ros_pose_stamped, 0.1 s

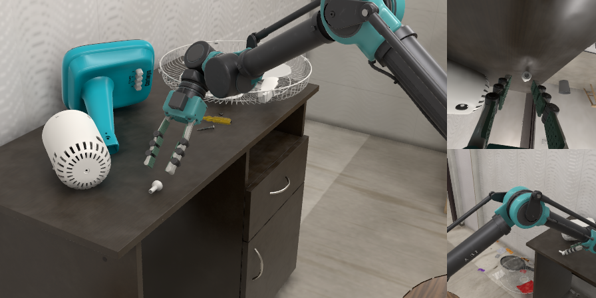R 965 -158 52, 0 71 -70, -100 0 0, 43. Camera 266 836 712, 43 -78 -46, -87 -49 3
pose: {position: {x: 0.9652, y: -0.1577, z: 0.0517}, orientation: {x: -0.651, y: 0.654, z: 0.273, w: 0.271}}
gripper: {position: 0.0435}

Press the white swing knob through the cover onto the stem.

pose: {position: {x: 0.9599, y: -0.1504, z: 0.0458}, orientation: {x: -0.663, y: 0.642, z: 0.279, w: 0.266}}
